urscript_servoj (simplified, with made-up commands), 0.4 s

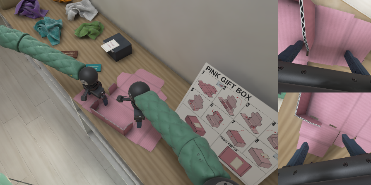R joints 95 44 -113 111 -94 69 -64, 710 -175 104, 1 3 -100, 76 65 2, 87. L joints 79 39 -102 110 -110 74 -102, 697 105 16, 8 0 -100, -5 100 0, 110. Torso joints 803. Base. Camera 310 -502 1037, 45 36 -82, 63 -78 0
right: servoj([1.6656, 0.7763, -1.9779, 1.9452, -1.6400, 1.2000, -1.1137])
right: rq_move(53)
left: servoj([1.3706, 0.6824, -1.7835, 1.9162, -1.9280, 1.2896, -1.7865])
left: rq_move(1)
set_torso([0.803])
set_base([0.000, 0.000, 0.0000])

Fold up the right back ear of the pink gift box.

right: servoj([1.6448, 0.7358, -1.9644, 1.8140, -1.5887, 1.1765, -1.7499])
left: servoj([1.3633, 0.6799, -1.7903, 1.9119, -1.9377, 1.2831, -1.7897])
left: rq_move(0)
set_torso([0.801])
set_base([0.000, 0.000, -0.0001])
